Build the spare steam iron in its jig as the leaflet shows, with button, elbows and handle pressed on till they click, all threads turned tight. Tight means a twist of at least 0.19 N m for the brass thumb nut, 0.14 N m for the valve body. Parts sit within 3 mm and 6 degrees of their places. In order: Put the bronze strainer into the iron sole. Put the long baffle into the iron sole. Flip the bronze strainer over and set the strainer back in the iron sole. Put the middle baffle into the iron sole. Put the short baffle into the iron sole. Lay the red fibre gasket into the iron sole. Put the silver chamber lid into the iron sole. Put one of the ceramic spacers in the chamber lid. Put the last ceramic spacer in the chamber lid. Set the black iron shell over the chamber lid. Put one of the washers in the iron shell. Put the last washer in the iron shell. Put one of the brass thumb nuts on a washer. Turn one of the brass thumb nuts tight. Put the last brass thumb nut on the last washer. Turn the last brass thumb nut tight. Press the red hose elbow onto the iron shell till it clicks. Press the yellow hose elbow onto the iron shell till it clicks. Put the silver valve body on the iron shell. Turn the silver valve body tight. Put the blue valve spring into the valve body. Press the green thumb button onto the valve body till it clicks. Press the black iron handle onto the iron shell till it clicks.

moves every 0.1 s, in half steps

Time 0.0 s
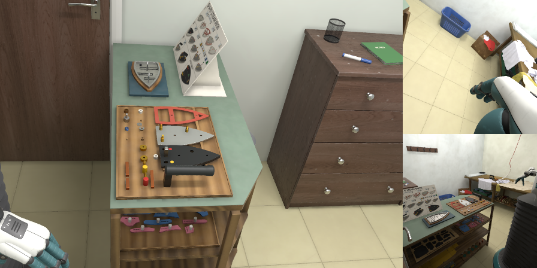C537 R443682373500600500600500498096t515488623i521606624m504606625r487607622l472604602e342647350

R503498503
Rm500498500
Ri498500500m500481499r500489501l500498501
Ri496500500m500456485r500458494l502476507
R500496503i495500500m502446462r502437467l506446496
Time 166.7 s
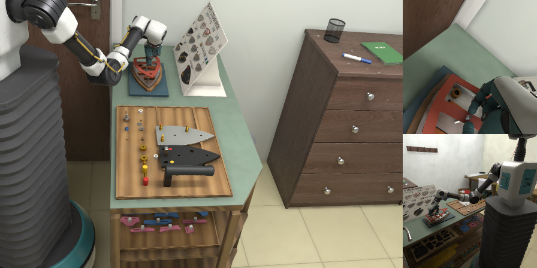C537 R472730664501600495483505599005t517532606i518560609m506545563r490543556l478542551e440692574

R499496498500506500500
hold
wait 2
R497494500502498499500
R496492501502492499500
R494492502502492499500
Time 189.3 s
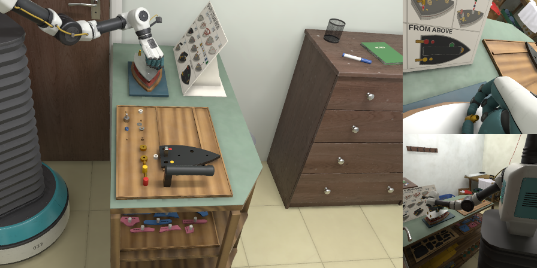C537 R479728652493599508575510434002t518534606i519556608m507545563r490543556l478542551e396678618

R499502498
R499506498498502501500
R499506498
R497506500500500500500
R497506500
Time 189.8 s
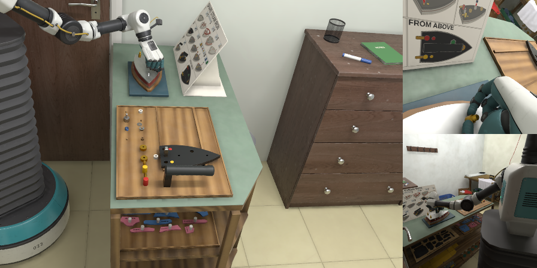C537 R479731651492599507574510434002t518534606i519556608m507545563r490543556l478542551e397677619

R497506500
R497506500
R497506500
R497506500
R497504500
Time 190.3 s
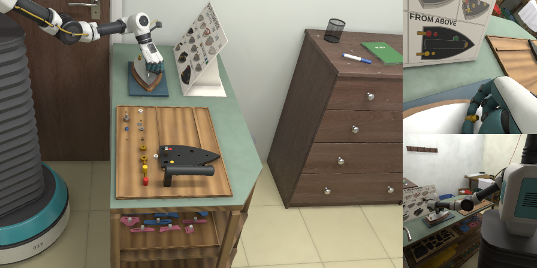C537 R479734651493599507575510434002t518534606i519556608m507545563r490543556l478542551e397677619

R497504500
hold
R497498500
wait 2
R497498500500500500500t500505498i500495498
Rt500501500i500499500
Rt500498500i500502500
Rt500495501i500504500
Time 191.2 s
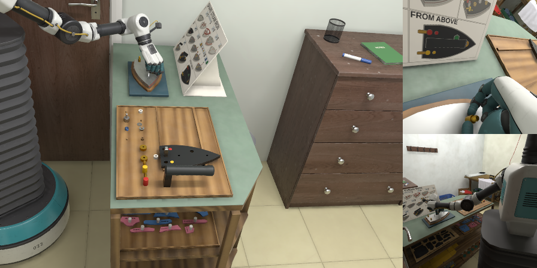C537 R479734652493600507575510434004t518533607i519557608m507545563r490543556l478542551e397677619

Rt499493499i499509500m500499503r500499502l500499501
Rt499496499i498510500m500500506r500497503l501498505
Rt500499499i498509500m500500506r500498506l500499503
Rt500501500i498506501m500500506r500499504l501498503
Rt500501500m500499505l501498503
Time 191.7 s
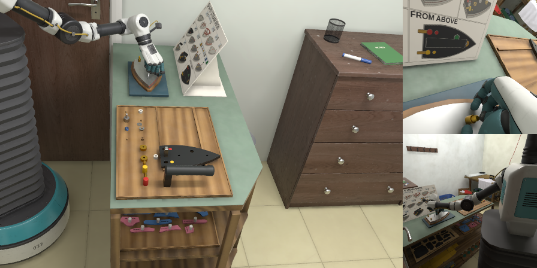C537 R479734652493599507575510434014t518527606i517568607m507544570r490540561l478540555e397677619

Rm500499504r500500502
Ri499501501r500500502l500500502
Rr500500502l500500502
Ri499500501r500500502
Rr500500502
R497496500i500499502l500501501
R497494500
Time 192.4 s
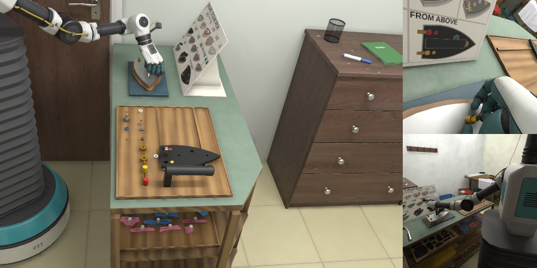C537 R479734651493600507575510434013t518528606i517568608m507543574r490540565l479539559e397677619

R497494500i500499501r500500501
Ri500499500
Ri500498500
hold
Ri500499499
R497484500499500498500
R496466501497500497500
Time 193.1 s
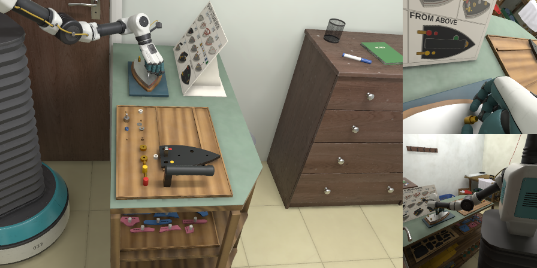C537 R479733651493600507575510434011t518528606i517565608m507543574r490540566l479539560e397677619

R496438501495500494500
R494410502492500491500
R496404501492500491500
R496420501494500492500
R497450500
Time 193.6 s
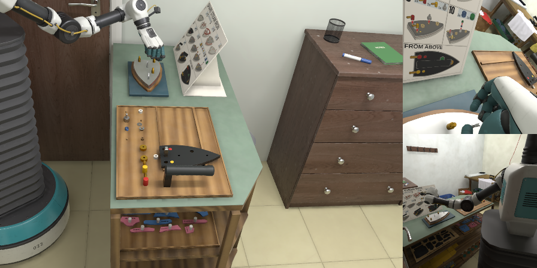C537 R479715651499600502575502434012t518528606i517565608m507543574r490540566l479539560e395677620

R497474500497500497500
hold
hold
hold
Rt500500501i500502502
Rt500494509i498509511
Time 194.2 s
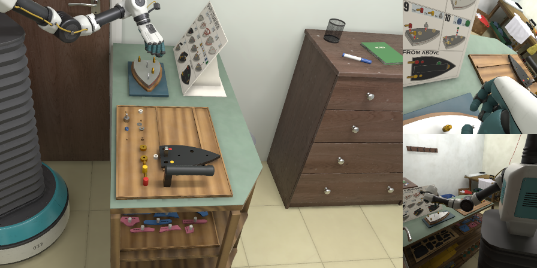C537 R479712651500600500575500434013t518528607i517567610m507543574r490540566l479539560e395677621

Rt501479517i497524517
Rt500468516i498531513
Rt498468507i500525504
Rt497482499i501515498
Rt498492498
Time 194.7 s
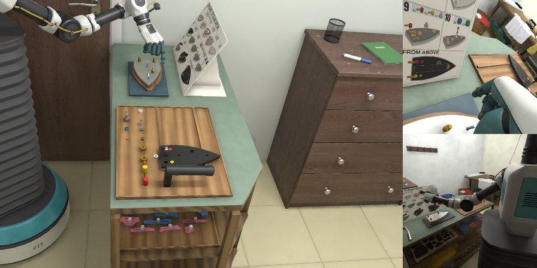C537 R479713651500600500575500434069t516490624i515604624m507543574r490540566l479539560e395677621

hold
hold
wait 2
R496496483500498500500t500509501i500485502
R495496460500494500500t500511501i500483502
R493498427500488500500t500514501i500485501
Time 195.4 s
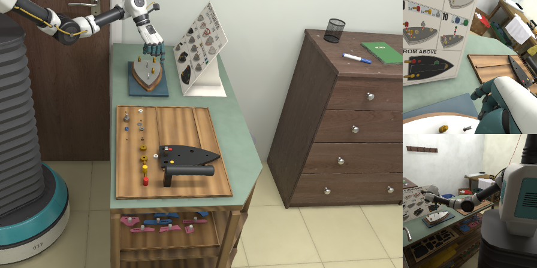C537 R478712648500600500576500435057t515496624i515593626m507543574r490540566l479539560e394679618

R492496401500484500500t500512500i500489500
R489496386498482501500t500512500i500489500
R489496383498482501500t500512500i500489500
R489498383500482500500t500511500i500489500
R489496383500482500500t500510500i500489500
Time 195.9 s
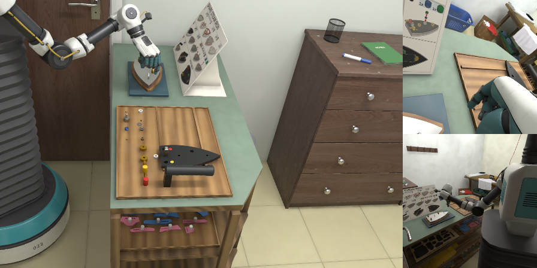C537 R477713624500600500584500446032t515513625i515577626m507543574r490540566l479539560e392694594

R491496384500482500500t500509500i500494500
R491496384499482498500t500505500
R490498387499482498500t500503499i500493498r500500499
R491502400498484501500t500503500i500498500r500501500
R491506428498488501500t500504499i501495499
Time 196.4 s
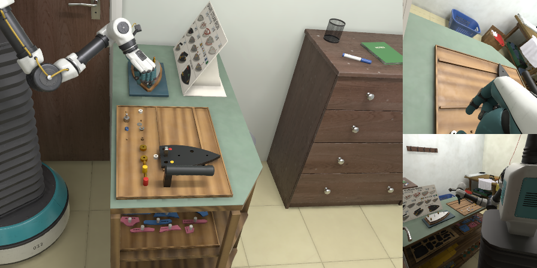C537 R475713593500600500592500461016t515523624i515565625m507543574r490540566l479539560e393693554

R493510461t500510498i501491498m500500497r500500498l500500498
R495506485500498500500t500502500i500499500m499500500r500499500l501500500
Ri499505501r500500501
Rr500500501l500500501
Rm500500501
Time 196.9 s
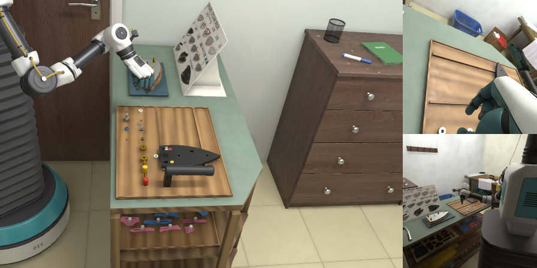C537 R474715588500600500593500463012t515527624i515566625m506543574r490540566l479539560e393690544

hold
Rt500499500
R498498501
R500498503
hold
hold
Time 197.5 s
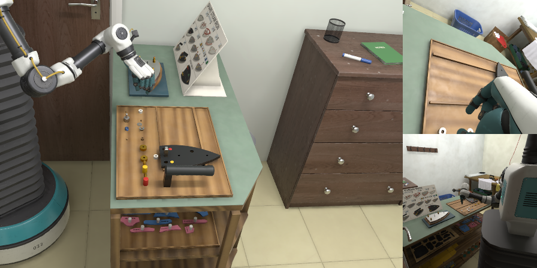C537 R474715588500600500593500463014t515526624i515566625m506543574r490540566l479539560e393690545

hold
R496516501
R494540502502498499500
R493572501
R494586502
R496582501
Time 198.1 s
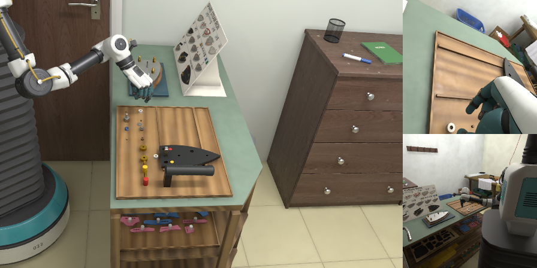C537 R473727588500600500593500464014t515526624i515566625m506543574r490540566l479539560e388694547

R497562503500500500500
R498536501
R498520501
R500508500
R497506500
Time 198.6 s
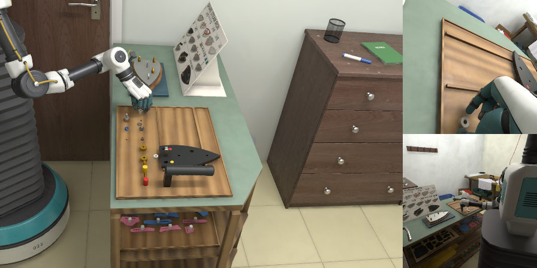C537 R473738588500600500593500464014t515526624i515566625m506543574r490540566l479539560e384697549

R498502501
hold
hold
hold
Rt500504500i500496500
hold
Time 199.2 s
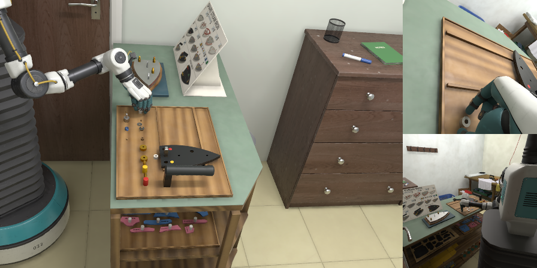C537 R473738588500600500593500464011t515528624i515565625m506543574r490540566l479539560e384697550

Rt500504500i500495500
Rt500504500i500495500
Ri501495500
Rt500503500i501495500
Rt500501499i500498499
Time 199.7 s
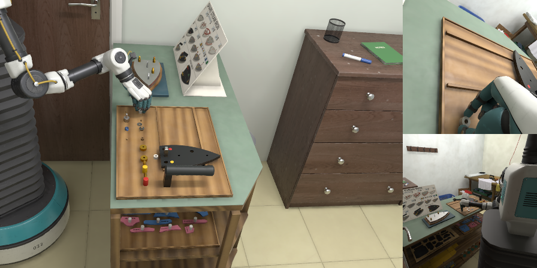C537 R473738588500600500593500464005t515532624i516559626m506543574r490540566l479539560e384697550

Rt500507498i500493497m500500498r500500499l500500499
Rt501512496i502489495m500500497r500500497l501500497
Rt501514496i502488496m500500497
Rm500500497r500500497l501501497
Rm500500497r500500497
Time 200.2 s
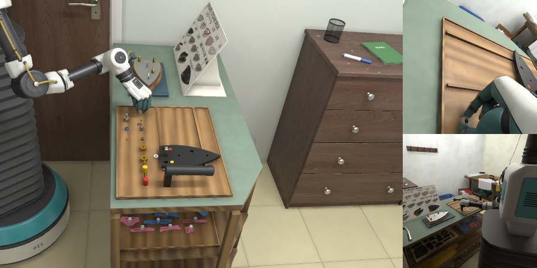C537 R473738588500600500593500464003t515533624i516558625m506544570r490540562l479540556e384697550

Rm500500497r500500497l500500498
Rt501512496i502488495m500500497r500500497l500500498
hold
Rm500500497r500501497l500501498
R498494501
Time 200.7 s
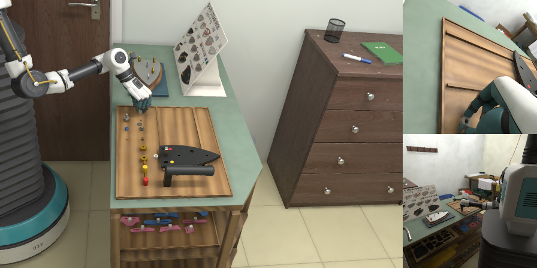C537 R473738588500600500593500464003t515533624i516558625m506544566r491541558l479541553e384697550

R498486501i502488496m500500497l500501498
R498474501r499501499
R498462501
R499440498m500501498r499501499
R500412500
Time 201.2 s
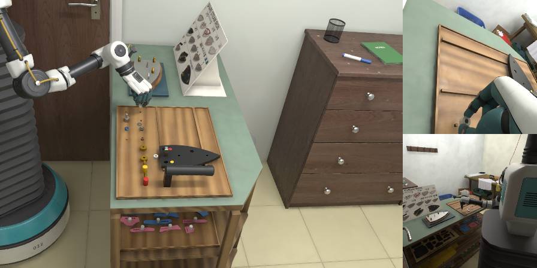C537 R473729588500600500593500464003t515533624i516558625m506545563r490542557l478541551e386695548

R498398510500498500500
R496408527500492500500r500501499
R496434554500482500500
R498464584500472500500
R497486608500466500500
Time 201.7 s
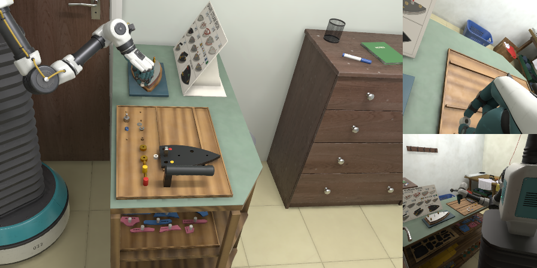C537 R473713600500600501597500478003t515533624i516558625m506545562r490542556l478541551e392694553

R497496616498462501500
R495498617500462500500
R495496617500462500500
R495496615502462499500
R495496615502460499500
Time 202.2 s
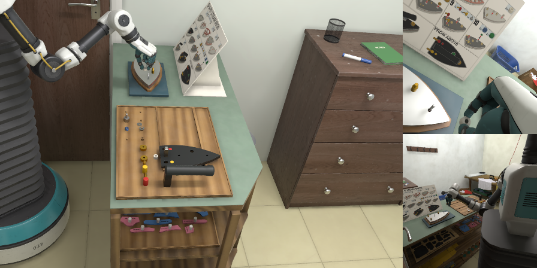C537 R473713629500600500599500510003t515533624i516558625m506545562r490542556l478541551e389698582

R495498615502462499500
R494496616500462500500
R494496613500462500500
R494498610502462499500
R496502593502468499500
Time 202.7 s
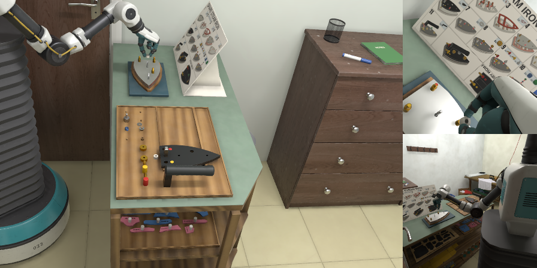C537 R472713657499600500591501542003t515533624i516558625m506545562r490542556l478541551e388693603

R496504564502478499500
R497504534502488499500
R496500514
hold
hold
hold
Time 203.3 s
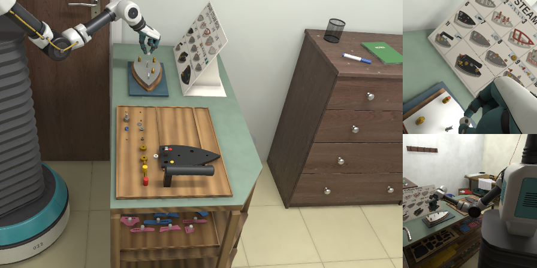C537 R472714664500600501587500549003t515533624i516558625m506545562r490542556l478541551e388690608

hold
hold
R496498498
hold
R497496497
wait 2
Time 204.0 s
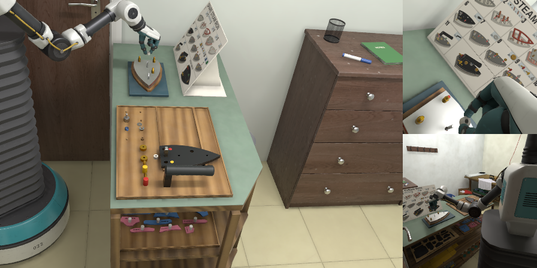C537 R472714663500600501587500549003t515533624i516558625m506545562r490542556l478541551e388690608

hold
R496510501
R494522502
R494532502
R497528503
R497520500
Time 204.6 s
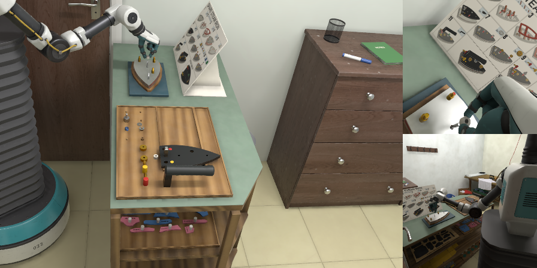C537 R471720664500600500587500549003t515533624i516558625m506545562r490542556l478541551e387691607

R497510500
Rt502512496r500501500
hold
hold
hold
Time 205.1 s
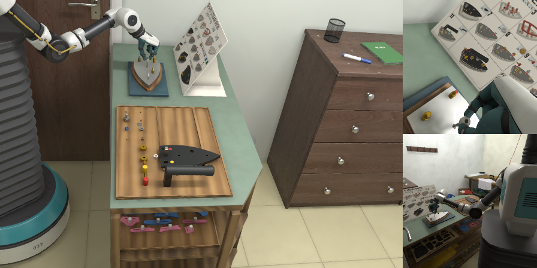C537 R471722663500600500587500549003t516534624i516558625m506545562r490543556l478542551e387692607

R498498501
R498500501497500500500
R498502501
R497504500500500500500
R497506500
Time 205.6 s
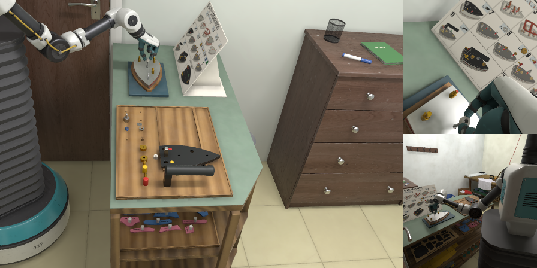C537 R472723664500600499587501549003t516534624i516558625m506545562r490543556l478542551e387691607

R497508500
R497508500
R497510500
R497510500
R497510500
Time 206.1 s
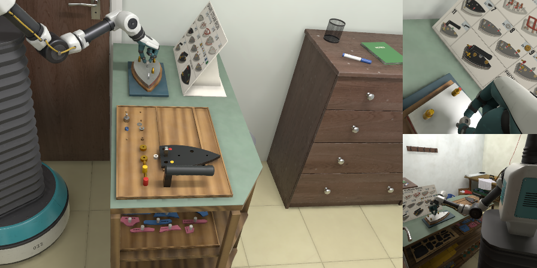C537 R472726664500600500587500549003t516533624i516558625m506545562r490543556l478542551e386692607

R497510500
R497508500
R497508500
R497508500
R497510500
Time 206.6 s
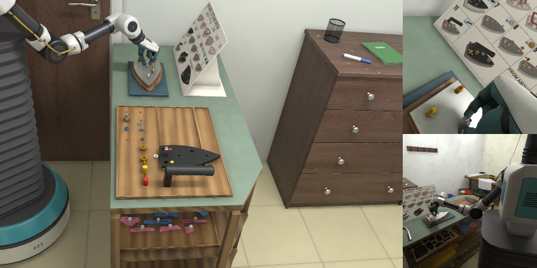C537 R472729664500600500587500549003t516533624i516558625m506545562r490543556l478542551e386692606

R497508500
hold
hold
Rt500511497i502488496
Rt500506498i501494498
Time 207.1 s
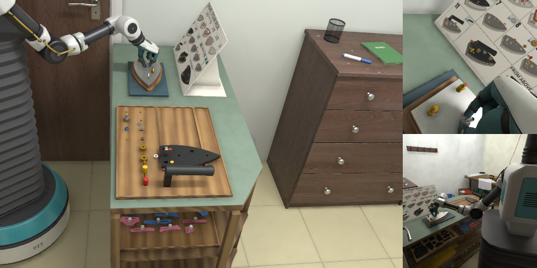C537 R472730663500600500587500549004t516533624i516558625m506545562r490543556l478542551e386692606

Rt500499500i500501500
Rt500498500i500502500
Rt500497500i499503500
R498498501
Ri500502500
Rt501500500i500502500
hold
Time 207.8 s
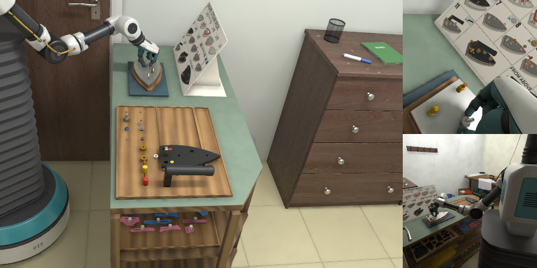C537 R472730664500600500587500549008t517530624i516562625m506545562r490543556l478542551e386692606

Rt500501500
hold
hold
Ri499502501
hold
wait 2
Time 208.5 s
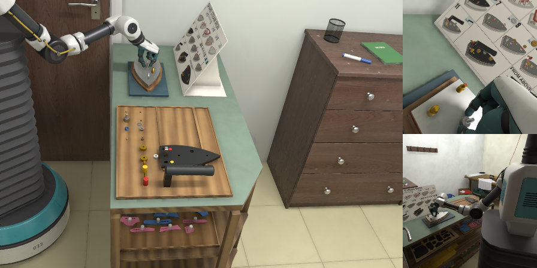C537 R472730664500600500587500549008t516531624i515562625m506545562r490543556l478542551e386692606

Ri500501500
hold
hold
hold
hold
